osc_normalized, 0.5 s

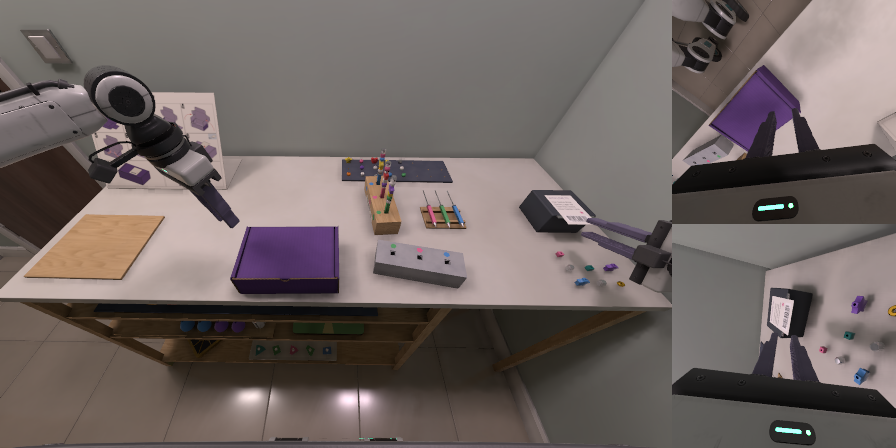R 528 -620 889, 89 0 -46, -46 1 -89, 24. L 504 236 953, 9 -17 -98, 57 81 -9, 30. Base. Head 0 48. Camera 148 0 1327, 67 0 -74, 0 -100 0

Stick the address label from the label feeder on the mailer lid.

[0.026, -0.165, -0.058, 0.000, 0.000, 0.000, 0.63, 0.000, 0.000, 0.000, 0.000, 0.000, 0.000, 0.53, 0.000, 0.000, 0.000, 0.000, 0.000]
